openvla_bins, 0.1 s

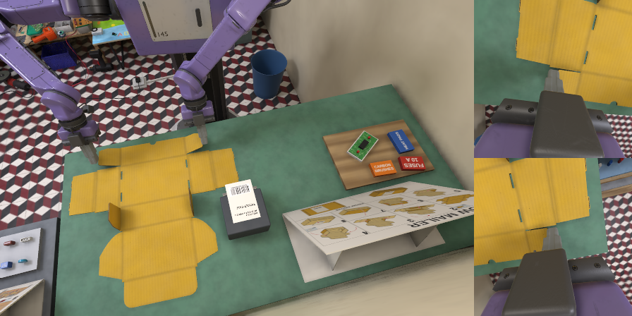R -460 2 836, 9 79 61, -98 17 -9, 0. L -109 -62 862, 11 78 61, -98 19 -6, 0. Camera 779, -2 -46 -89

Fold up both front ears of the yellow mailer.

134 124 124 128 128 128 0 122 126 123 128 128 128 0
